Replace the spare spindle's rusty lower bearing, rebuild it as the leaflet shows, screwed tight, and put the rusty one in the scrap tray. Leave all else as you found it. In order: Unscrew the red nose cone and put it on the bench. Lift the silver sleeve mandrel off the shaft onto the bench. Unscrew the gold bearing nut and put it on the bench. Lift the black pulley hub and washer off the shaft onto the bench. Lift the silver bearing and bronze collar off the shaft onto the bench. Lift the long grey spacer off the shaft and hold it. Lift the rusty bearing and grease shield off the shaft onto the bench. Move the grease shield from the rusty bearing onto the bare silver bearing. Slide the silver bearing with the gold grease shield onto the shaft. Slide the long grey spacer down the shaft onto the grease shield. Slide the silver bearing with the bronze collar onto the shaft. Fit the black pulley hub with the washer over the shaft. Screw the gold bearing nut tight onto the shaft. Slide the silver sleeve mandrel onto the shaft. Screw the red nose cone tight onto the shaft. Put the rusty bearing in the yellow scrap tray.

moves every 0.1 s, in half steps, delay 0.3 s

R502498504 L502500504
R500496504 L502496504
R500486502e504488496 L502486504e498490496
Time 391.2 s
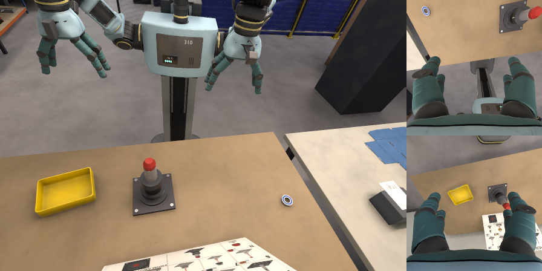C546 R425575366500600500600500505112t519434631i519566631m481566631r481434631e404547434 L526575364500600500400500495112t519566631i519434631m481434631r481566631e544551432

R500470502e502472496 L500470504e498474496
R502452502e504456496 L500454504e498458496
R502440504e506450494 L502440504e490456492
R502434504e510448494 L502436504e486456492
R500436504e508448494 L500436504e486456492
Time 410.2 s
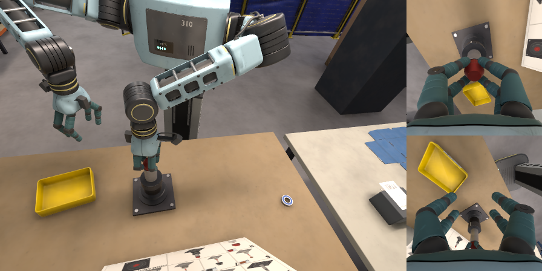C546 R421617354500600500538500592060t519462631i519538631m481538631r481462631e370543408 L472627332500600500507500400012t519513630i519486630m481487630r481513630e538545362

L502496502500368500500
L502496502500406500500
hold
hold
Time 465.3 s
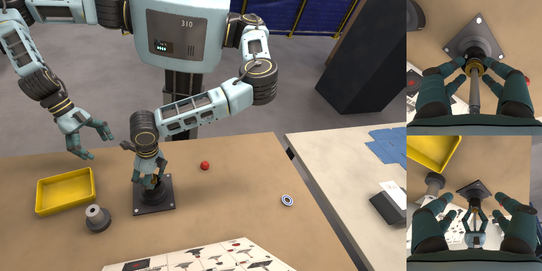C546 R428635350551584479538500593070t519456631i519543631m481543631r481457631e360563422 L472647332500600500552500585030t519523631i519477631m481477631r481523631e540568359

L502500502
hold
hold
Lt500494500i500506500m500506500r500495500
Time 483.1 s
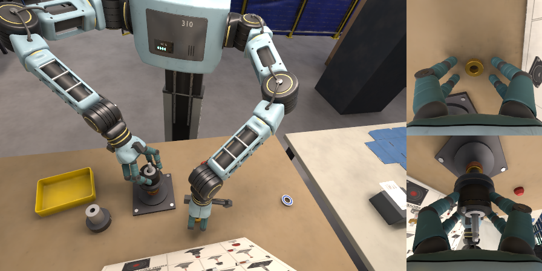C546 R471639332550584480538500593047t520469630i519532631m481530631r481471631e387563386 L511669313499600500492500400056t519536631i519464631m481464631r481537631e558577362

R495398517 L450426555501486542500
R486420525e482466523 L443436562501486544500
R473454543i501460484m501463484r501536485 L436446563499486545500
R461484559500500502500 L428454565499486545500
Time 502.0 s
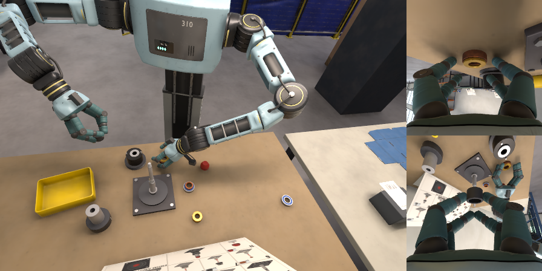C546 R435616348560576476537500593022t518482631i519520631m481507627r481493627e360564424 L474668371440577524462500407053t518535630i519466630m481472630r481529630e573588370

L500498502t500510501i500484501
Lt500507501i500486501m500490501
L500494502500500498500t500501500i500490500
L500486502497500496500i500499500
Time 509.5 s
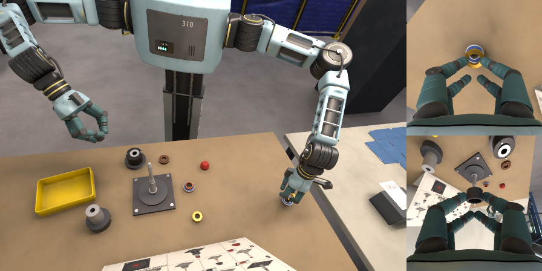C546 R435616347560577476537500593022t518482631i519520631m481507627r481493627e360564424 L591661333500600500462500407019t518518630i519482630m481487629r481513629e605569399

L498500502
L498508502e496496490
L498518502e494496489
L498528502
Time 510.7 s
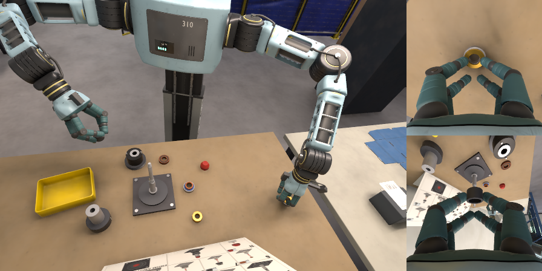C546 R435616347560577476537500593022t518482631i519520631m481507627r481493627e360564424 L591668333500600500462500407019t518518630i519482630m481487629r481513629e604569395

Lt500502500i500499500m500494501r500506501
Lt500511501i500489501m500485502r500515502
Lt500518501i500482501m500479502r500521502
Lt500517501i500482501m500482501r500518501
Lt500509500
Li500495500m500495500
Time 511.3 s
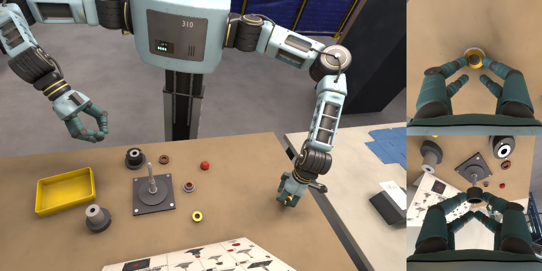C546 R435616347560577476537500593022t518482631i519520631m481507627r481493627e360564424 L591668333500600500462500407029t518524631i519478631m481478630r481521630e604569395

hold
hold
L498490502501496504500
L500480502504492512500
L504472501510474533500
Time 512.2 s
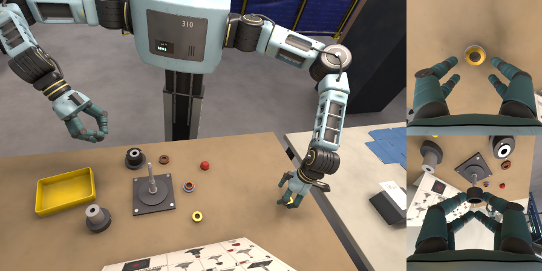C546 R435616347560576476537500593022t518482631i519520631m481507627r481493627e360564424 L591665333489599503471500404056t518536631i519464631m481464631r481536631e604569396

L513490492496454560500
L507492495496472535500
hold
hold
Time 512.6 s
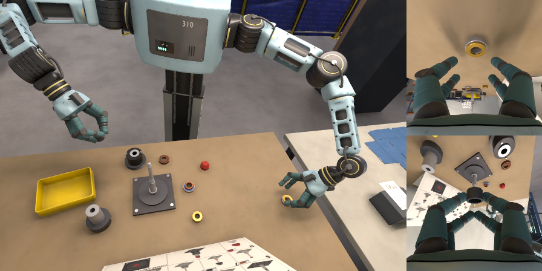C546 R436616347560577476537500593022t518482631i519520631m481507627r481493627e360564424 L592661332445583498505501400056t518536631i519464631m481464631r481536631e603574395

hold
hold
hold
hold
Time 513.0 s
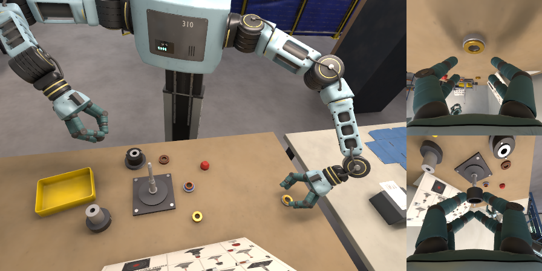C546 R435616347560577476537500593022t518482631i519520631m481507627r481493627e360564424 L593661331436576491514500401056t518536631i519464631m481464631r481536631e603577395

L497498505
hold
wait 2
L498508502
L498518502
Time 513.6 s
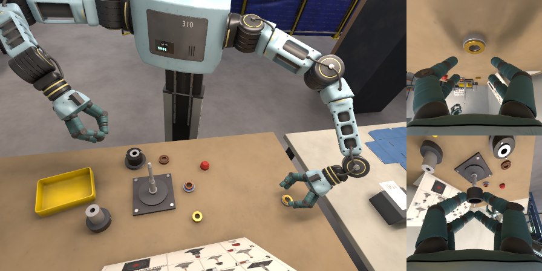C546 R435616347560577476537500593022t518482631i519520631m481507627r481493627e360564424 L593661331436577491514500401056t518536631i519464631m481464631r481536631e603577395

L498530502
L498536502
L498532502
L498522502
L498510502
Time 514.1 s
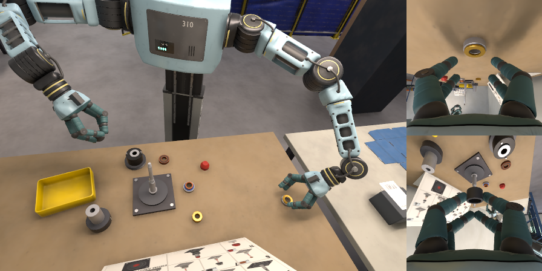C546 R435616347560577476537500593022t518482631i519520631m481507627r481493627e360564424 L592663331436576491514500401056t518536631i519464631m481464631r481536631e602578394

hold
hold
hold
hold
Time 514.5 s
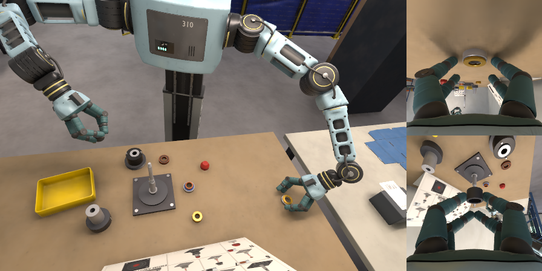C546 R435616347560577476537500593022t518482631i519520631m481507627r481493627e360564424 L592668331436576491514500401056t518536631i519464631m481464631r481536631e600581392

hold
L500498500
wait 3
Lt500494500i500506500m500506500r500494500
Lt500488500i500512500m500512500r500488500
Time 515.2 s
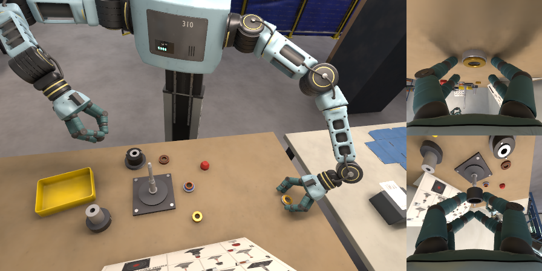C546 R435616347560577476537500593022t518482631i519520631m481507627r481493627e360564424 L593668331436577491514500401056t518536631i519464631m481464631r481536631e600582392

Lt500491500i500509500m500508500r500492500
Lt500492498i500514497m500513497r500487497
L498498502t500485495i500525492m500524492r500476492
Lt500485495m500523492
Rt500511496i500484494 L498496502t500492499i500514497m500506499r500494499
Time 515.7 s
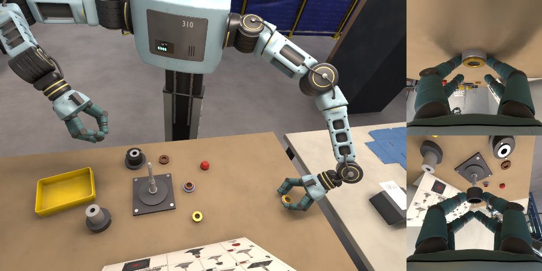C546 R435616347560577476537500593022t518482631i519520631m481507627r481493627e360564424 L593668331436577491514500401039t518527631i519472631m481473631r481527631e600582392

L498492502t500493499i500513497m500495503r500504503
L498486502498500500500t500494499i500511497m500491504r500509504
Rm500497499r500503499 L494470503t500495499i500509498m500493503r500507503
Ri500482494 L488454504i500508498m500494501r500506501
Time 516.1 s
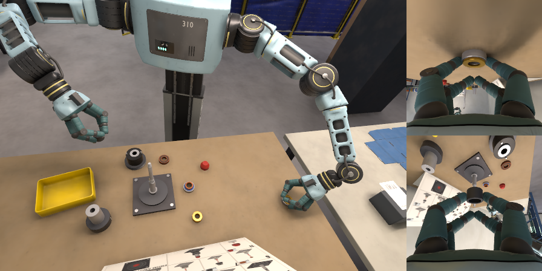C546 R435616347560577476537500593022t518482631i519520631m481507627r481493627e360564424 L592668331436577491514500401036t518526630i519473631m481491626r481509626e600582392

Rt500511496 L474432504t500496499r500504501
L456416503t500494499i500510498m500499500r500501500
L434408503t500492498i500514496m500505498r500495498
L414408504t500488497i500519494m500510496r500490496
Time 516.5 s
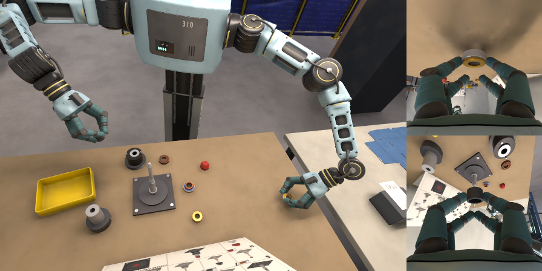C546 R435616347560577476537500593022t518482631i519520631m481507627r481493627e360564424 L591663331436577491514500401037t518526631i519473631m481483629r481518629e602579394

L397414505t500487496i500522493m500512496r500488496
Rt500510496i500483494m500498499 L387418505t500485496i500523492m500510496r500490496
L381424504t500486496m500505498r500495498
L379426502t500488497i500520494m500499501r500501501
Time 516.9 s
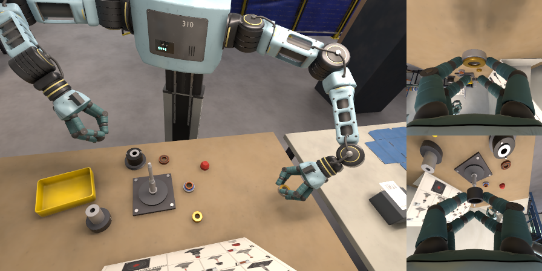C546 R435616347560577476537500593022t518482630i519521631m481507627r481493627e360564424 L580648331437577490514499401036t518526630i519474631m481488627r481512627e607571403

Rt500511496i500482493m500497498r500503498 L379428504t500491498i500516495m500495502r500505502
Rt500512496i500480493m500495498r500505498 L379428504t500492499i500514497m500493503r500507503
L379428504t500494499i500512497m500493503r500507503e494488475
Ri500479492m500494498r500506498 L379430504e490486465
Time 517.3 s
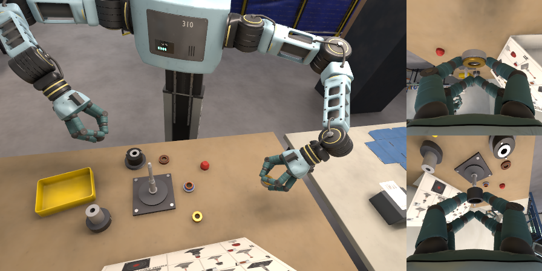C546 R435616347560577476537500593022t518482630i519521631m481507627r481493627e360564424 L560635331437577490514499401036t518526630i519474631m481492626r481508626e609568408

L377432504t500493498m500498500r500502500e487484456
Ri500480493m500495498r500505498 L377436504t500492498e479484449
Rt500511496i500481493m500496498r500504498 L373440505e472482442
Ri500482493m500497498r500503498 L371446505t500490498i500516496m500503499r500497499e465478433
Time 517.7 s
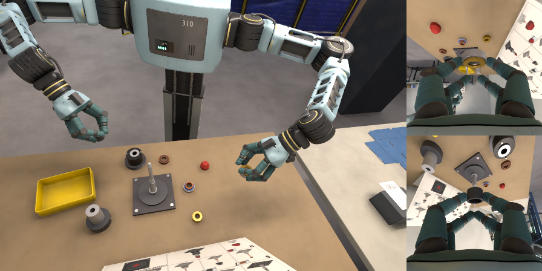C546 R435616347560577476537500593022t518483630i519520631m481506627r481494627e360564424 L539623331437577491514499401037t518526631i519473631m481486628r481515629e608566405

Rt500510497i500482494 L369456506t500489497i500518494m500506498r500494498
Rr500502499 L369466504t500488497i500519494m500506498r500494498
Ri500481493r500503498 L367480504t500489497m500503499r500497499
L365496504t500490497i500517495m500499500r500501500
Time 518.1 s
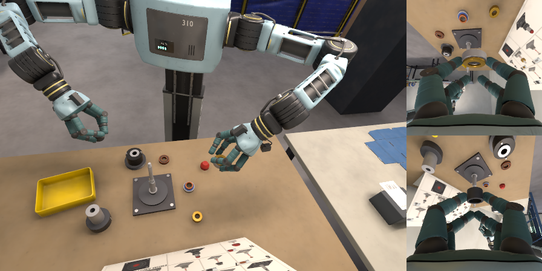C546 R435616347560577476537500593022t518482630i519521631m481507627r481494627e360563424 L517614332437577491514500401036t518526631i519473631m481487627r481514628e604563395

L365512504t500491498i500515496m500497501r500503501
L369526504t500492498i500514496m500496501r500504501e410488422
Rt500512496m500496498r500504498 L381532504m500497501r500503501
L397534505
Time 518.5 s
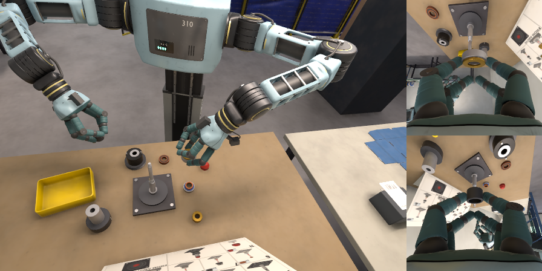C546 R435616347560577476537500593022t518482630i519520631m481506627r481494627e360564424 L494611332437577491514500401036t518526630i519474631m481490626r481510626e594560382

L426528504t500490498i500516496m500501500r500499500
L450520504t500489497i500518495m500504499r500496499
L476510502
Lm500502499r500498499
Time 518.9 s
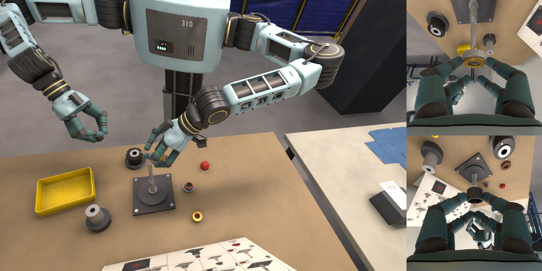C546 R435616347560577476537500593022t518482630i519520631m481506627r481494627e360564424 L474616332436577491514500401036t518526630i519474631m481487627r481513627e579558369

Lt500490498i500517495r500501500
Lt500491498i500516496m500498501r500502501
Lt500492498i500515496m500497501r500503501
Li500514496
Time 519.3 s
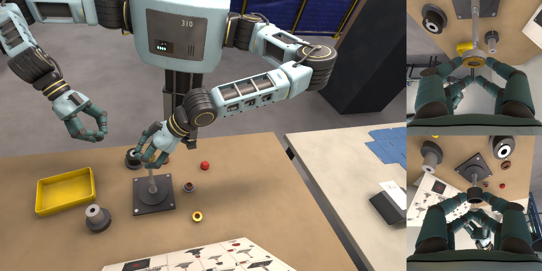C546 R435616347560576476537500593022t518482630i519520631m481506627r481494627e360564424 L469618332436576491514500401036t518526630i519474631m481490626r481510626e573559366

hold
Li500515496
L504500501t500491498i500516496m500501500r500499500
Lt500490498
Li500517495r500498499
hold
Lt500491498i500516496r500500499
Li500515496m500499500r500501501
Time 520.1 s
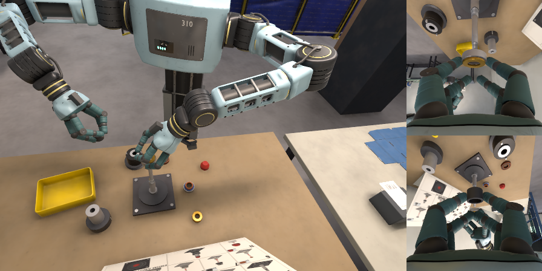C546 R435616347560576476537500593022t518482630i519520631m481506627r481494627e360564424 L469619332436576491514500401036t518526630i519473631m481488627r481512627e573559366

L502504502t500492498i500514496m500498500r500502501
L502512502r500502501
L502536502
L502566502i500515496
L502592502t500491498i500516496m500502500r500498500
L502608502500500498500t500490497i500517495m500503499r500497499
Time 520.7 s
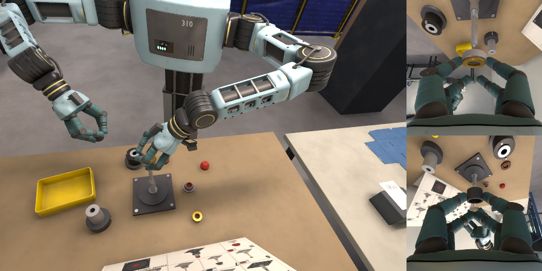C546 R435616347560576476537500593022t518482630i519520631m481506627r481494627e360564424 L469620332436576491514500401036t518526630i519473631m481487627r481513627e573559366

L503606504i500518495
L503598504i500517495m500501500
L503580504t500491498i500516495r500501500
L505566503e483530497
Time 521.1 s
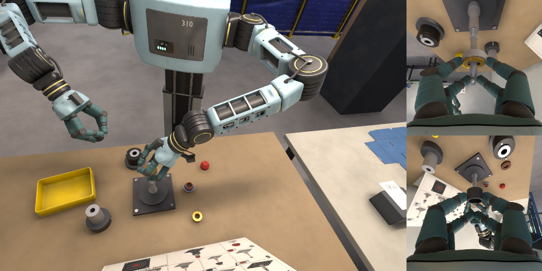C546 R435616347560576476537500593022t518482630i519520631m481506627r481494627e360564424 L469636332437577491514500401036t518526630i519473631m481489627r481511627e571566365

L503556504e483526497
L503552504e486526498
L502548502e488526500
L502544502
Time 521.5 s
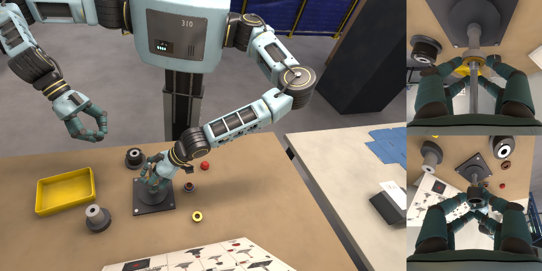C546 R435616347560576476537500593022t518482630i519520631m481506627r481494627e360564424 L469650332437577491513500401036t518526630i519473631m481489627r481511627e568573364

L502534502
L502526502
L502514502
hold
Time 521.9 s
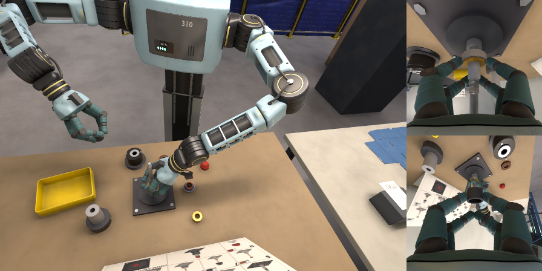C546 R435616347560576476537500593022t518482630i519520631m481506627r481494627e360564424 L469658332437577491514500401036t518526630i519474631m481489627r481512627e566577364

hold
hold
Lt500495499i500508498
Lt500501500i500500501
Lt500502500i500498500m500498500r500502500
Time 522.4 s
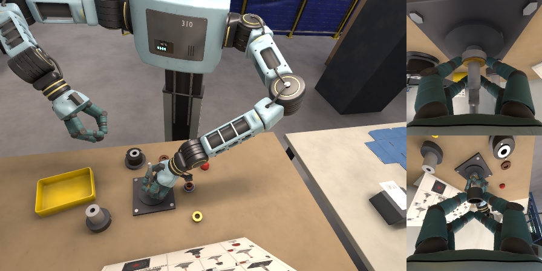C546 R435616348560576476537500593022t518482630i519520631m481506627r481494627e360564424 L469661332437577491514500401036t518526630i519474631m481489627r481512627e565580364

Lt500504500i500496500m500495500r500505500
Lt500511500i500490499m500482502r500517502
Li500490500m500480504r500519504
Lt500505500i500495500m500483503r500517503
Li500499500m500489502r500511502
Lt500499501m500494501
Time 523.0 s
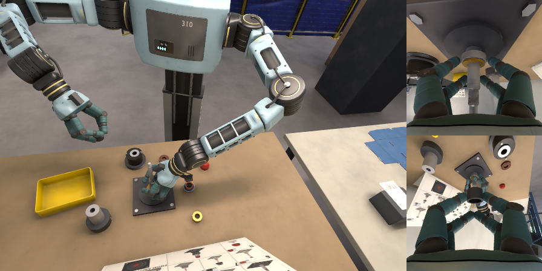C546 R435616347560576476537500593022t518482630i519520631m481506627r481494627e360564424 L470661332437577491514500401051t518534630i519466631m481480628r481521628e565580364

hold
R502496502 L507496503m500498500
R502490502 L515490506r500501500
R504476501 L534480509
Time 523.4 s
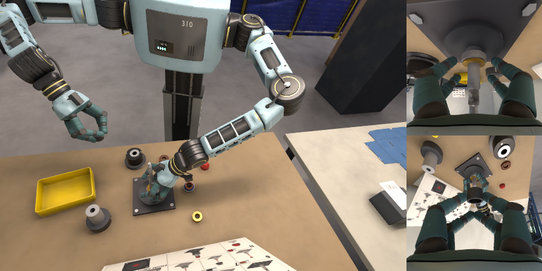C546 R435616347560576476537500593022t518482630i519520631m481506627r481494627e360564424 L469661332437577491514499401057t518536631i519463631m481466631r481534631e565580364

R510458500 L559470513
R527450493 L582470517
R550454484500500500500 L597478522
R575474473e527476431 L604496529
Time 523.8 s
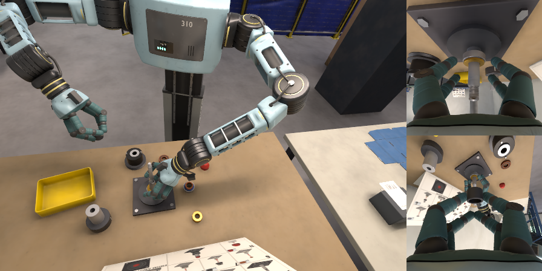C546 R435614347560576476537500593022t518482630i519520631m481506627r481494627e360564424 L473659332437577491514499401057t518536631i519463631m481464631r481535631e567578365

R595498464 L605514533
R605520458 L592526531
R611532457 L571526527
R609540460 L545516517
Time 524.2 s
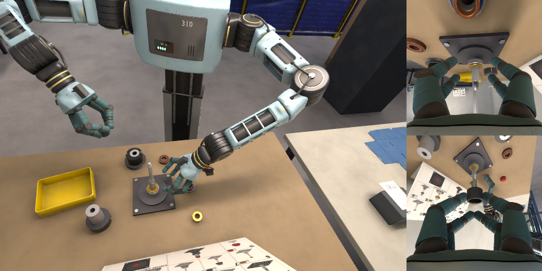C546 R444608344560577476537500593022t518482630i519520631m481506627r481494627e362561418 L489656336437577490514499401057t518536631i519463631m481464631r481535631e581575371

R607540460 L522508511
R594538466
R573528474
R546518484
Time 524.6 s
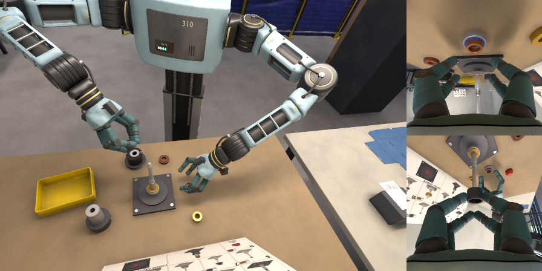C546 R462613336560577477537500593022t518482630i519520631m481506627r481494627e371559401 L501660340437577490514499401057t518536631i519463631m481464631r481535631e590577379

R521508494
hold
hold
hold
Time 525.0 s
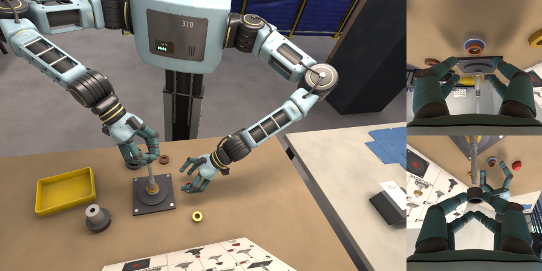C546 R475618331560577476537500593022t518482630i519520631m481506627r481494627e381560390 L501660340437577491514499401057t518536631i519463631m481464631r481535631e591577379

hold
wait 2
R498500502 L496498503
hold
Rt500511497
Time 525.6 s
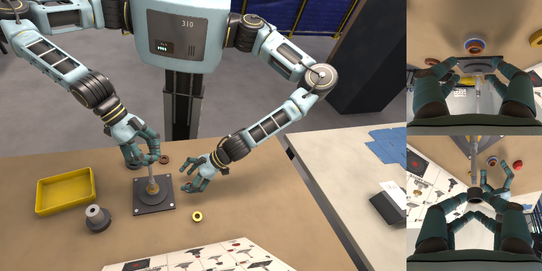C546 R475618331560577476538500593022t518482630i519520631m481506627r481494627e382561390 L501660340437577491514500401057t518536631i519463631m481464631r481535631e591577379

R498498502
hold
Rt500510496m500497499r500503499
R498500502t500509497i500483494m500499500r500501500 L499500504
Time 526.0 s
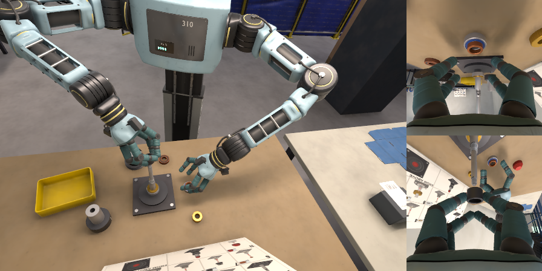C546 R475618331560576476538500593022t518482631i519520631m481506627r481494627e382561390 L501660340437577491514499401057t518536631i519463631m481464631r481535631e591577379

R498508502t500508497i500484494m500500501 L500508502
R498524502r500501500 L500520502502500502500
R498554502i500485495 L500532500
R498582500m500499499r500501500e512530488 L500540500
R498602500 L500536502
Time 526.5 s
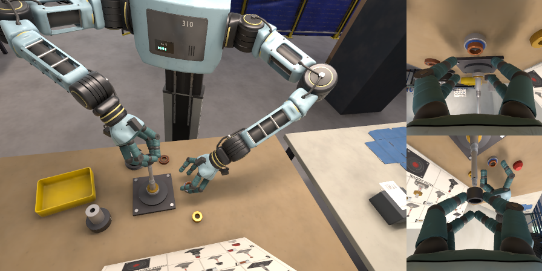C546 R475619331560576476538500593022t518482631i519520631m481507628r481493627e382561390 L501661340437577491514500401057t518536631i519463631m481464631r481535631e590577379

R498610502 L500524502
R499604504 L500512502
R499590504500502500500
R499574504
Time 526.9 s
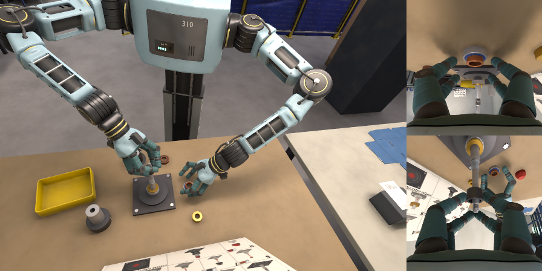C546 R474633331560576476537500593022t518482631i519520631m481507627r481493627e383565388 L501667340436576492514501401057t518536631i519463631m481464631r481535631e589581379

R499560504
R499550504
R498544502t500509497i500484494m500498499r500502499
R498532502
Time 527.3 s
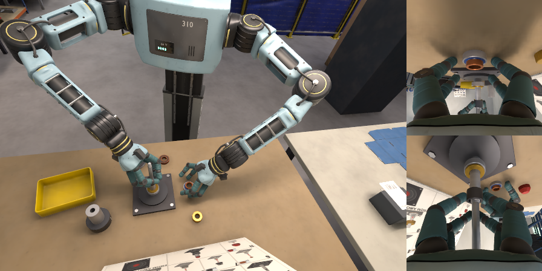C546 R474649331560576476538500593022t518482631i519520631m481507627r481493627e386574387 L501668340436577491514500401057t518536631i519463631m481464631r481535631e588582379

R498520502 Lt501500499
R500508502
hold
hold
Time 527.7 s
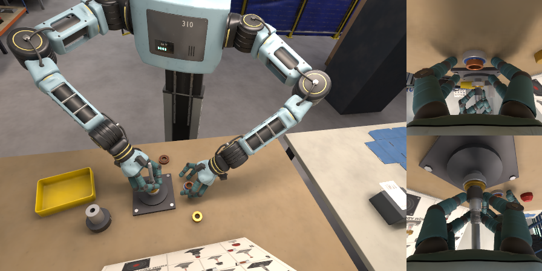C546 R474656331560576476538500593022t518482631i519520631m481507627r481493627e388578387 L501668340436577491514500401057t518536631i519463631m481464631r481535631e588582379

hold
Rt500505499i500492498m500499500r500501500 Lt500488500i500512500m500512500r500488500
Rt500501500i500501500m500501500r500499500
Rt500498500i500502500m500502500r500498500 Lt500492500i500508500m500507500r500493500
Rt500496500i500504500m500504500r500496500 Lt500496499i500508498m500508498r500492498
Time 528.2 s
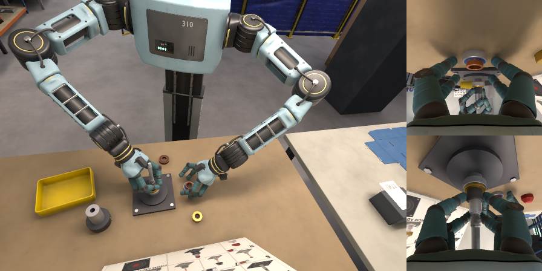C546 R474657331560577476538500593022t518482631i519520631m481507627r481493627e388579386 L501668340436577492514500401056t519536630i519464631m481465631r481535631e588582379

Rt500489500i500509500m500514502r500485502 Lt500489497i500519494m500518494r500482494
Rt500478500i500521499m500528503r500471503 Lt500481494i500530489m500528489r500472489
Rt500480500m500529503r500471503 Lt500480493i500530488m500524489r500476489
Ri500513500m500522502r500478502 Lt500477493i500532488m500517493r500483493
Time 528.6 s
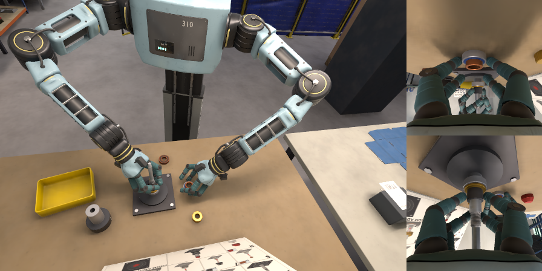C546 R474657331560577476538500593029t518479631i519524632m481510627r481490627e388579386 L501668340436577491514500401038t519527630i519473631m481476630r481523630e588582379

Ri500505500 Lt500480495i500528490m500507498r500493498
Rt500499500m500506500r500494500 Lt500486498i500520495m500499502r500501502
Lt500494499i500511498m500490504r500510504
Lt500495499i500509498m500489504r500511504
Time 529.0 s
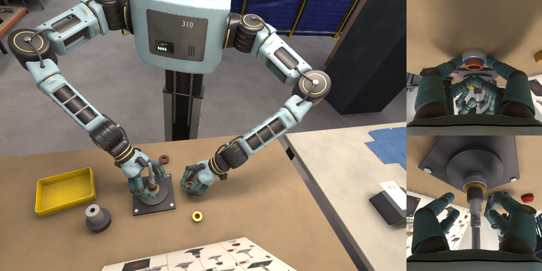C546 R474657331560577476538500593069t518458631i519542631m481539631r481461631e388579386 L501668340436577492514501401035t519525630i519474630m481494624r481506624e588582379

R493496505 L498498502t500496499i500509498
R483490509 L498494502498500500500t500497500i500507499m500493502r500507502
R464478518 L496480503
R440462532500500502500 L494460501i500508499
